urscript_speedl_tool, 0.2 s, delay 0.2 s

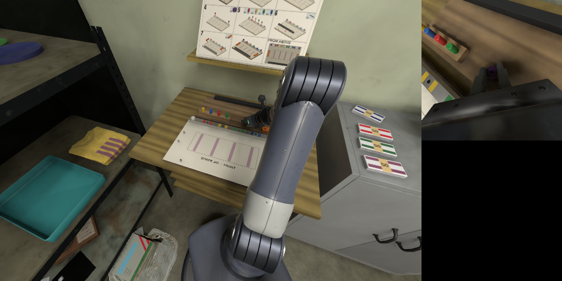R 182 575 631, -34 70 62, 88 0 48, 24. Base. Camera 601, 0 76 65, 100 0 0

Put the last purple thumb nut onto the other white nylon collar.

speedl(in_tool([0.076, -0.057, -0.046, 0.07, 0.00, -0.07]), a=5)
rq_move(252)
set_base([0.000, 0.000, 0.00])
